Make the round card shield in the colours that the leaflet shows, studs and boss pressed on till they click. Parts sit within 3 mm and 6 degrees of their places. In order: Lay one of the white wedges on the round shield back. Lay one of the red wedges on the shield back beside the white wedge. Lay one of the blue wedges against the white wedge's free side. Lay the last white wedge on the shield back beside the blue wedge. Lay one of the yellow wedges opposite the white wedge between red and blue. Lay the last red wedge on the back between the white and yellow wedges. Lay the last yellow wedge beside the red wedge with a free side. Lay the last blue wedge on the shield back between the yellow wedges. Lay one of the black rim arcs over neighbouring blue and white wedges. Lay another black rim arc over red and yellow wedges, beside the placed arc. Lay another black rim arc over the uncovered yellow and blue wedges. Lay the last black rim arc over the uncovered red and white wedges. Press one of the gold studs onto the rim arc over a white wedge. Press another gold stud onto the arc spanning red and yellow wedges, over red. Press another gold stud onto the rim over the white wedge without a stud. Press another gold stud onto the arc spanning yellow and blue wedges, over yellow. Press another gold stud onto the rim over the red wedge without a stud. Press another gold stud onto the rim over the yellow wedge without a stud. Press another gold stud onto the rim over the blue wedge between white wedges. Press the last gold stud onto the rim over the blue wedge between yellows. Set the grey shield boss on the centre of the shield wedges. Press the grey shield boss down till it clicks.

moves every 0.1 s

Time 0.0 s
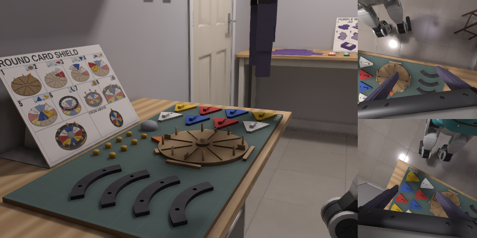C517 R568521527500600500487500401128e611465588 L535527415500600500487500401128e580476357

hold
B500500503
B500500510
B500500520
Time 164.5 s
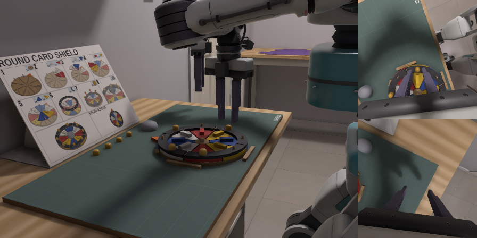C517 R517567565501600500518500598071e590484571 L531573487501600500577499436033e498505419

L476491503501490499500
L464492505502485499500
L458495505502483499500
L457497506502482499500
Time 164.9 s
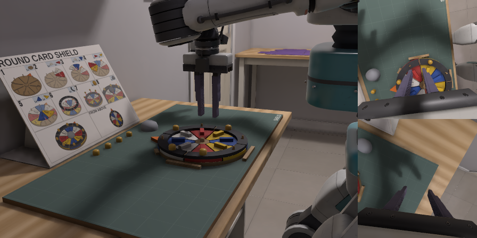C517 R517567565500600500518500598071e590484571 L516570489502600503589499455033e496503415

L457499506502482499500
L458500505502483500500
L458501505502483500500
L457501506502482500500
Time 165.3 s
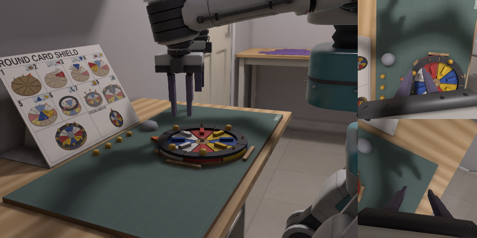C517 R517567565500600500518500598071e590484571 L497570492503600507598499481033e495502412

L457502506502482501500
L457503506502483501500
L457504506502483501500
L458505506502483501500
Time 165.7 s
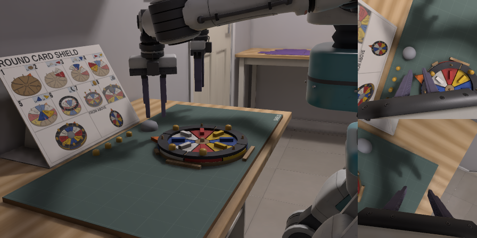C517 R517567565501600500518500598071e590484571 L478572495500600509600499508033e496502415

L460506505502483501500
L462507505502484501500
L468508504502487502500
L475508504501491502500
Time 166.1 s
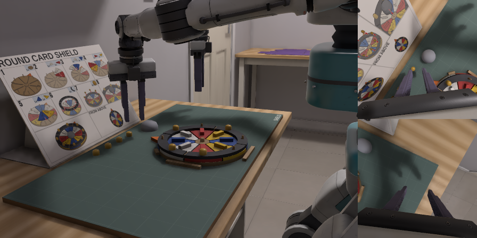C517 R517567565501600500518500598071e590484571 L463575497497599512596499529033e499502422

L484508503501494501500
L491508502500496501500
L496505500
hold
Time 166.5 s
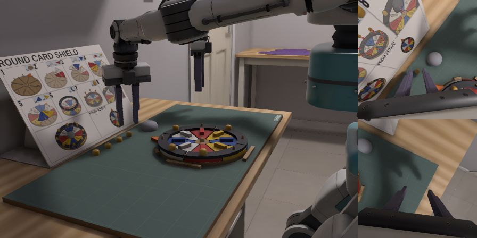C517 R517567565501600500518500598071e590484571 L459578498496599511594500534033e501503426

hold
hold
hold
L500505500
L500509499
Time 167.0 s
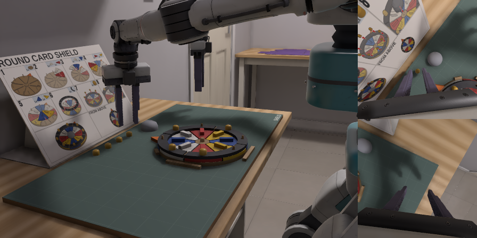C517 R517567565501600500518500598071e590484571 L459578498496599511594500534033e501503426

L500511499
L499511499
L500514500
L500515500
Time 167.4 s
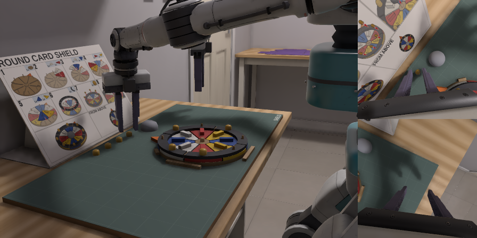C517 R517567565501600500518500598071e590484571 L459584497496599511594500534033e502506427

L500510500
hold
hold
L500499500501500500467
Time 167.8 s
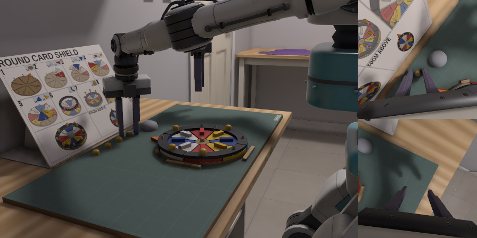C517 R517567565501600500518500598071e590484571 L459586497496599511594500534033e503507428

hold
L500500500500500500500
hold
hold
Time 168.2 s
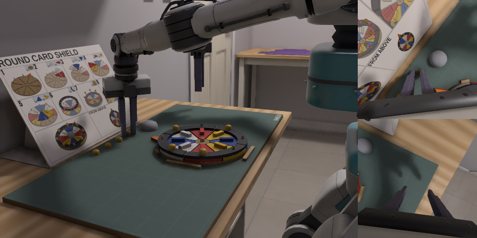C517 R517567565501600500518500598071e590484571 L459586497496599512594500534017e502507427

hold
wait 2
L500486500
L501472500
L505472500
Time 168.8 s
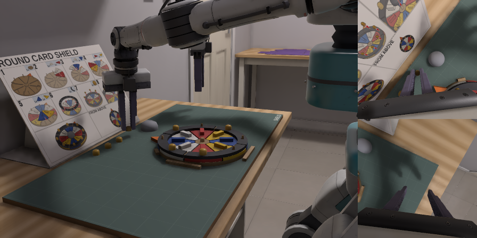C517 R517567565501600500518500598071e590484571 L459580497496599512594500534017e501504425

L512481500
L527485500
L543485500
L551488500
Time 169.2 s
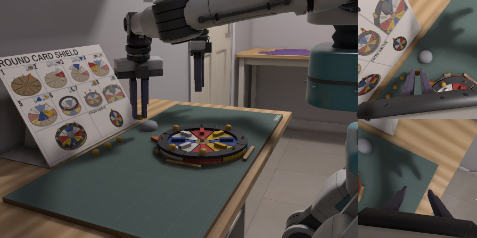C517 R517567565501600500518500598071e590484571 L471572497495599512594501534017e497502418

L553493500
L554498500
L553501500
L551503501
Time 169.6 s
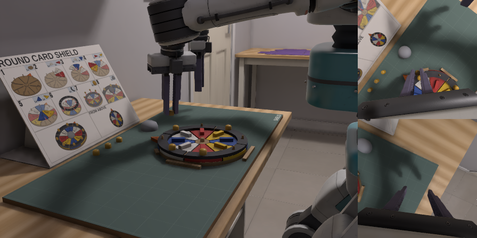C517 R517567565501600500518500598071e590484571 L494570497495599512594501534017e496503413

L547505501
L539507501
L529509500
L519509500
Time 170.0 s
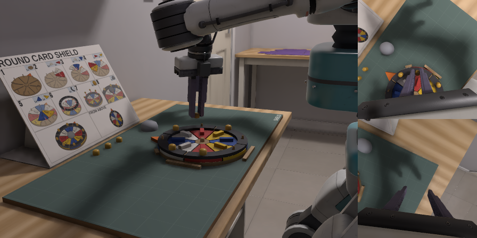C517 R517567565501600500518500598071e590484571 L511573497495599512594500534017e497506415

L510508500
L503505500
hold
hold
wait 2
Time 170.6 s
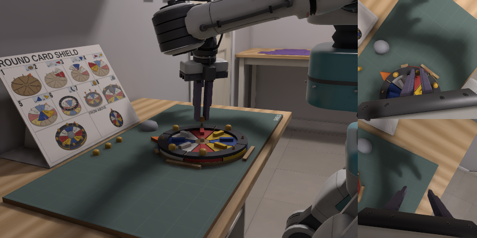C517 R517567565501600500518500598071e590484571 L514576497496599512594500534017e498507416

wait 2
L500501501
L500502501
L500504500
L500504500
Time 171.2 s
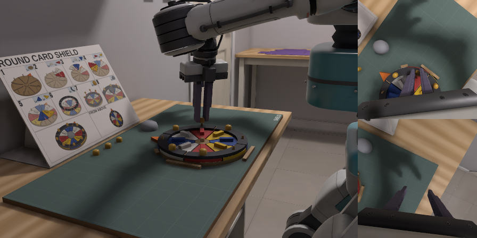C517 R517567565501600500518500598071e590484571 L514577497496599512594500534017e498507416

L500505500
L501505500
L501505500
L500505500
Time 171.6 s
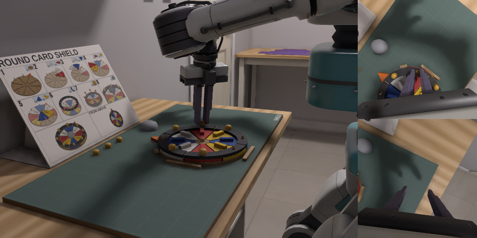C517 R517567565501600500518500598071e590484571 L514579497496599512594500534017e498509416

L500503500
L500501500
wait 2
L500502500
L500505500
L500508500
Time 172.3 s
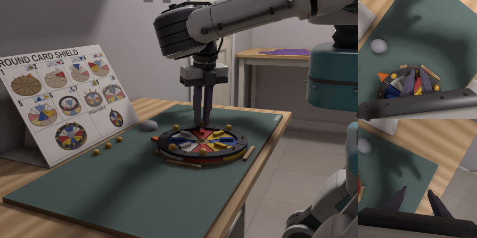C517 R517567565500600500518500598071e590484571 L514579497496599512594500534017e498509416

L500511500
L500513500
L500514500
hold
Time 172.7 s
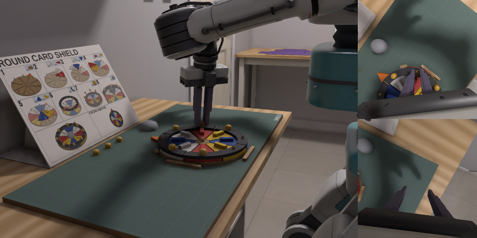C517 R517567565500600500518500598071e590484571 L514580497495599512594500534017e498509416

hold
L499501501
hold
hold
hold
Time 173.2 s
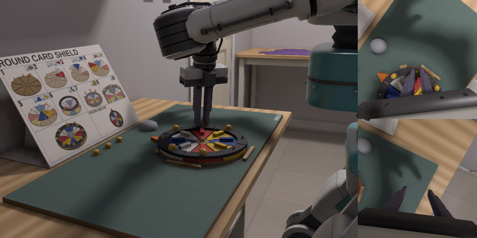C517 R517567565501600500518500598071e590484571 L514580497496599512594500534017e498509416

L500500500500500500500
hold
hold
hold
L500500500499500500510
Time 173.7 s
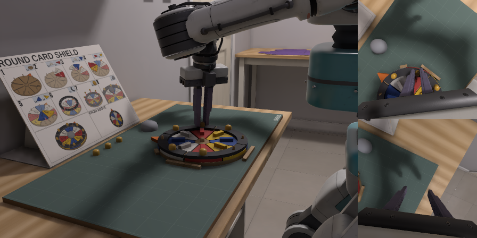C517 R517567565501600500518500598071e590484571 L514580497496599512594500534017e498509416

hold
hold
hold
hold
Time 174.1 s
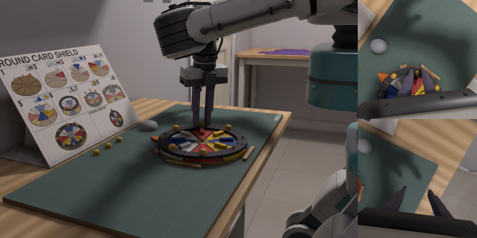C517 R517567565501600500518500598071e590484571 L514580497496599511594500534027e498509416

hold
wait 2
L500501500501500500500
L500500501501500500506
L500492500
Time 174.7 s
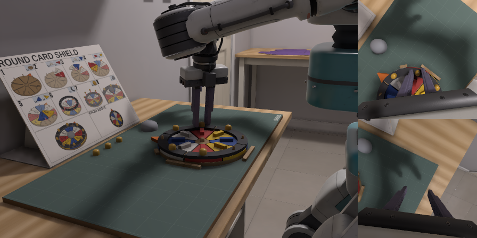C517 R517567565501600500518500598071e590484571 L514580497496599512594500534027e498509416

L500482500
L497483499
L491489498500499499500
L475491495499497499500
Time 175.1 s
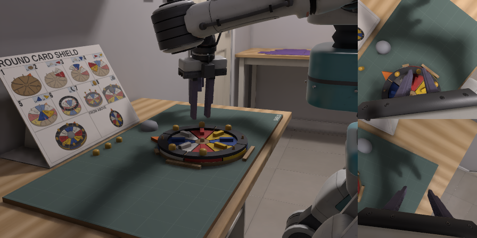C517 R517567565501600500518500598071e590484571 L512573496496599512594499534033e497506415

L459492492499495499500
L452495490499494499500
L451498490498494500500
L451500490498494500500
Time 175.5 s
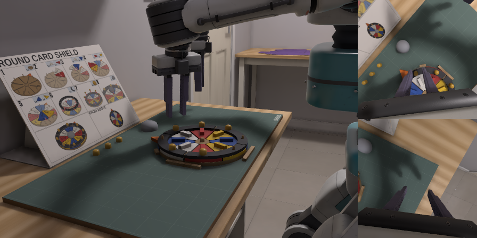C517 R517567565501600500518500598071e590484571 L492571493496599509591499542033e495503411

L452502490498494499500
L451504490499494499500
L452505490499494500500
L455507491499494500500
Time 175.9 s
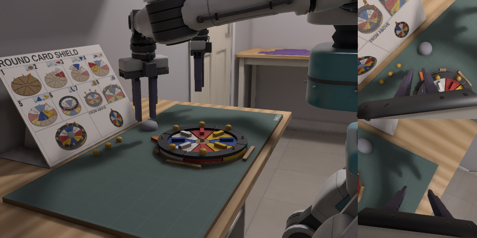C517 R517567565500600500518500598071e590484571 L471572489498600507586498550033e495502413

L459508493499495500500
L467509494499496501500
L475509495499496501500
L484509497
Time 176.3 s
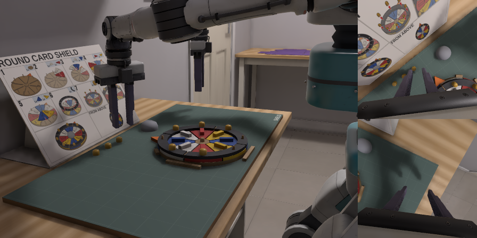C517 R517567565501600500518500598071e590484571 L456576486498600505583499556033e498502420

L492508499
L497505500
hold
hold
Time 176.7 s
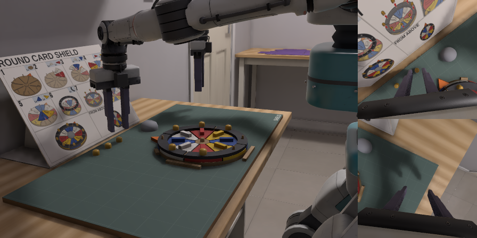C517 R517567565501600500518500598071e590484571 L454578486498600505582499557033e499502422

hold
hold
L499508499499499500500
L499516498
L500516499
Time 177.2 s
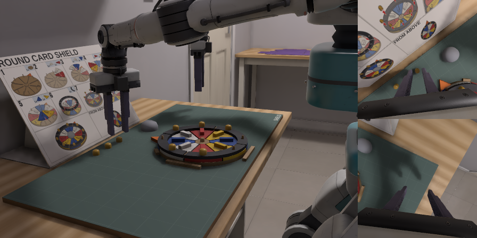C517 R517567565501600500518500598071e590484571 L454582485498600504582500557033e499504423

L500511500500500501500
L500508500
L500507500
L500504500
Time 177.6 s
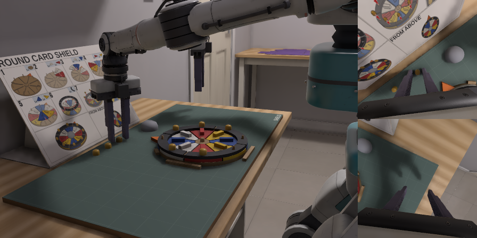C517 R517567565501600500518500598071e590484571 L454586485497600504582500557033e500506423

hold
L499500500500500500467
hold
hold
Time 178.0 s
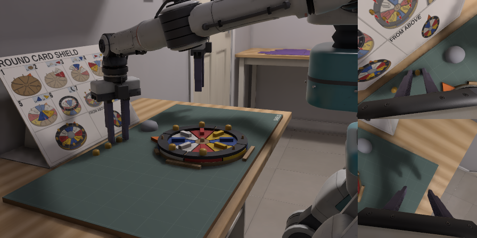C517 R517567565501600500518500598071e590484571 L453586485497600504582500557033e500506424

hold
hold
hold
hold
hold
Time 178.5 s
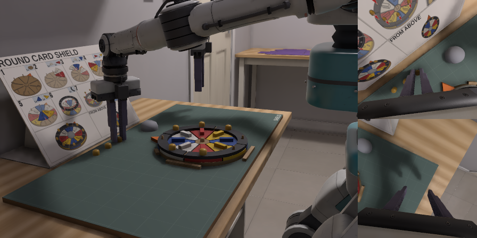C517 R517567565501600500518500598071e590484571 L453586485497600504582500557016e500506424

L500486500
L501472499
L507473497
L516481493
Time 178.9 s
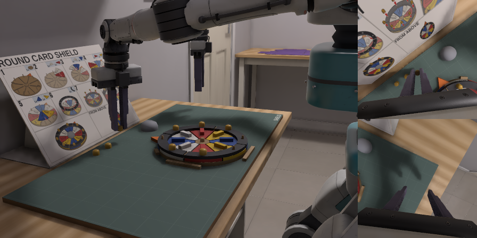C517 R517567565500600500518500598071e590484571 L456577484496600504582501557016e498502419

L528486488
L538488483
L545491479
L549493478
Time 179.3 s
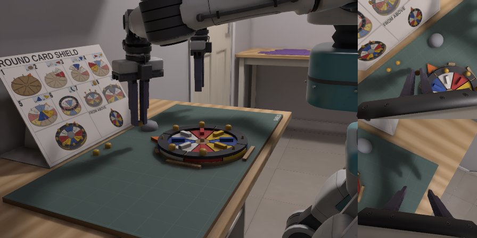C517 R517567565501600500518500598071e590484571 L472572476496600504582501557016e493501402

L551496478
L552498477
L552499477
L551500478
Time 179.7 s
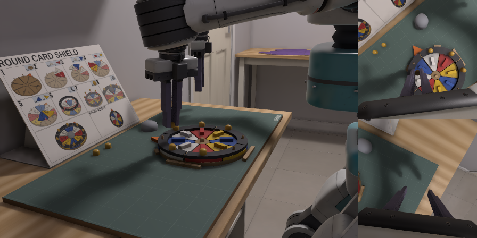C517 R517567565501600500518500598071e590484571 L494570466496600505582501557016e493502389

L551501478
L551503477
L550504478
L548505479
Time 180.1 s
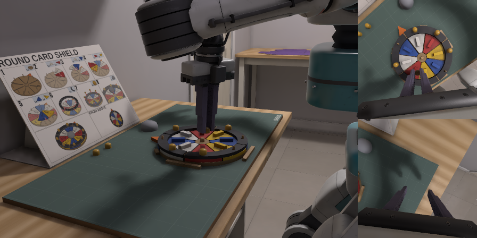C517 R517567565501600500518500598071e590484571 L516571456496600504582501557016e494505382

L541507482
L533508486
L523508490
L513508494
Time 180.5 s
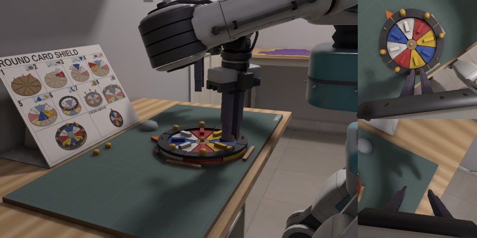C517 R517567565501600500518500598071e590484571 L529575450497600504582500557016e495509381

L506506498
hold
hold
L500500500
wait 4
L501502500
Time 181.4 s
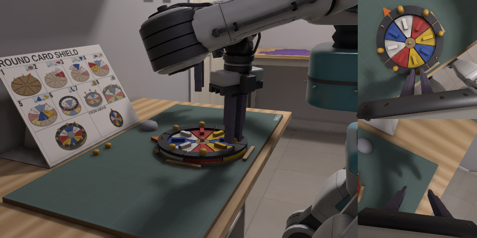C517 R517567565501600500518500598071e590484571 L530576449497600504582500557016e495510381

L501504500
L500505500
L500505500
L500505500
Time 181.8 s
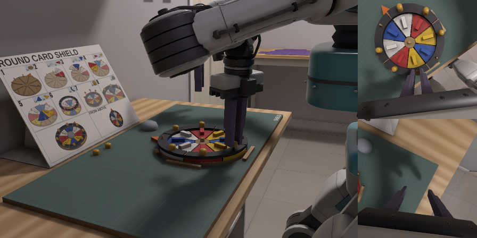C517 R517567565501600500518500598071e590484571 L530578449497600504582500557016e496511381

L500504500
L500504500
L500504500
hold
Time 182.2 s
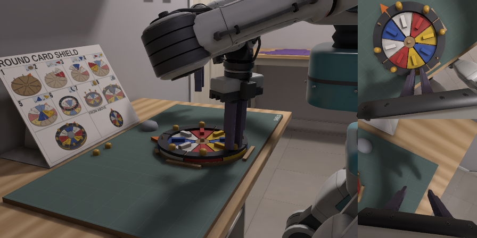C517 R517567565500600500518500598071e590484571 L530579449497600504582500557016e496512381

L500501500
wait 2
L500502500
L500505500
L500508500
L500510500
L500511500
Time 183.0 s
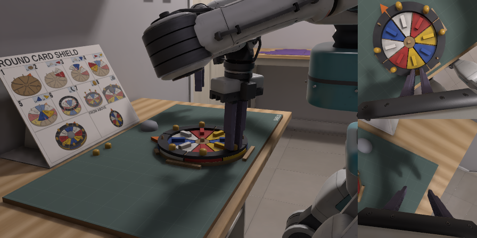C517 R517567565500600500518500598071e590484571 L530580450496600504582501557016e496512381

L500511499
hold
hold
L499500500500500500500
hold
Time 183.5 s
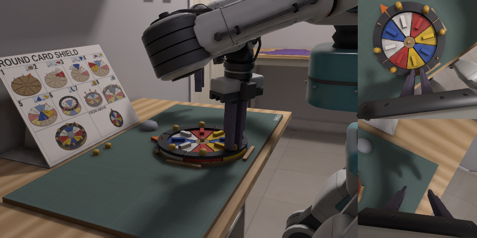C517 R517567565501600500518500598071e590484571 L530580450497600504582500557016e496512381

hold
hold
L500501501500500500511
hold
hold
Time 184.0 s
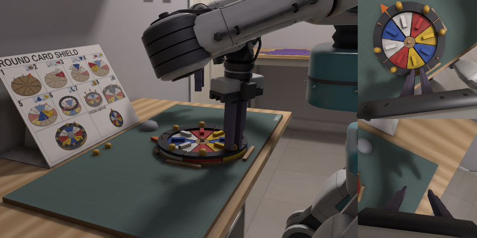C517 R517567565500600500518500598071e590484571 L530580449496600504582501557016e496512381

hold
hold
hold
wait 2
L500499499499500500500
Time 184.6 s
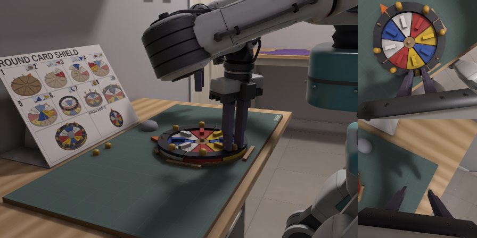C517 R517567565501600500518500598071e590484571 L530580450496600504582501557027e496512381

L501496499499500500506
L501488500
L499482500
L494484500
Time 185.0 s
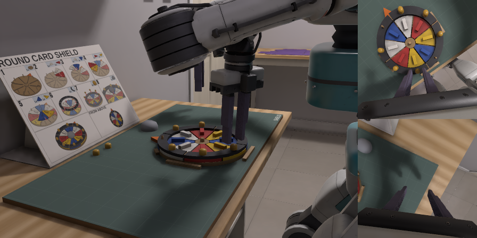C517 R517567565501600500518500598071e590484571 L529574449496600504582501557033e495510381

L488489501500499499500
L472491504499497499500
L456493506499496499500
L449495506499496499500
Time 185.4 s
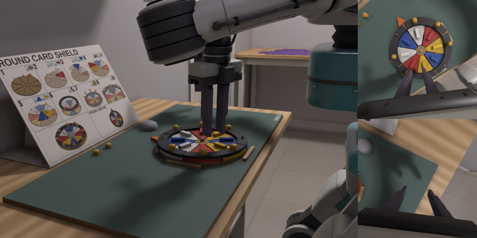C517 R517567565501600500518500598071e590484571 L515571452498600502579500561033e495506379

L449497506500496500500
L449499505500496500500
L448500506500495500500
L449501506499495500500
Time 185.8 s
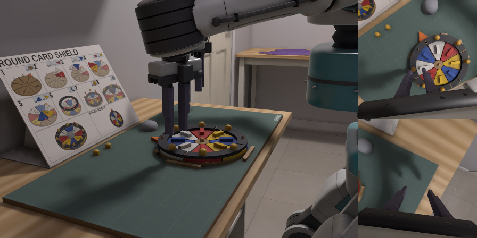C517 R517567565500600500518500598071e590484571 L492570455499600501575500566033e494504378

L449502507499496500500
L449503507500496500500
L449503506500496501500
L449504506499496501500
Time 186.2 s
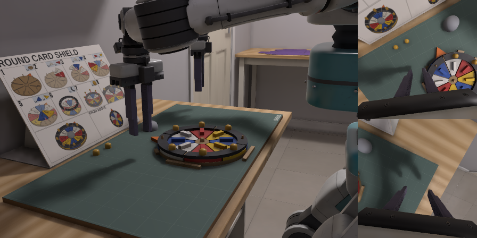C517 R517567565500600500518500598071e590484571 L470571458500600500571500571033e493503385

L449505506499496501500
L451507506500496501500
L455508506500496501500
L463508506500497501500
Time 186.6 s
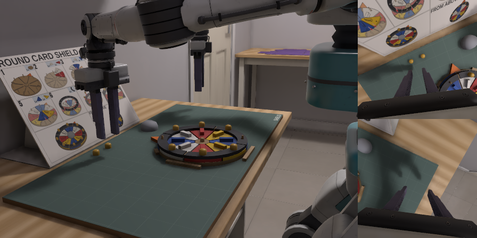C517 R517567565501600500518500598071e590484571 L450574460501600500566499575033e493502398

L471508505500498501500
L481509503499498501500
L490508501
L496505501
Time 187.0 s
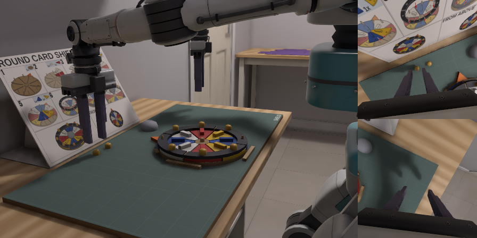C517 R517567565501600500518500598071e590484571 L443578461501600499565500576033e494502409

L499502500
hold
hold
hold
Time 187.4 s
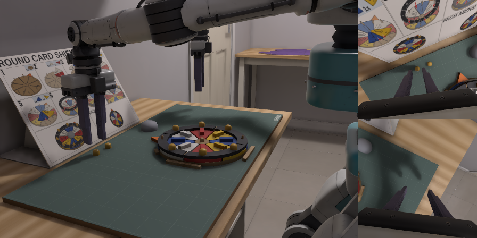C517 R517567565501600500518500598071e590484571 L443578462500600499565500576033e494502409

L500505500
L500509500501500500500
L500511500
L499511499
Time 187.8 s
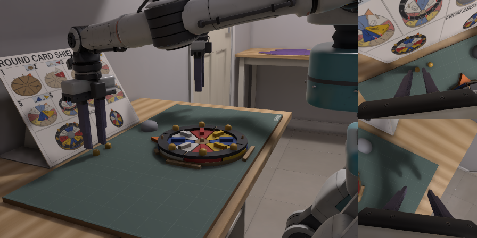C517 R517567565501600500518500598071e590484571 L442582461501600500565500576033e495504409

L500514500
L500515500
L500510500
hold
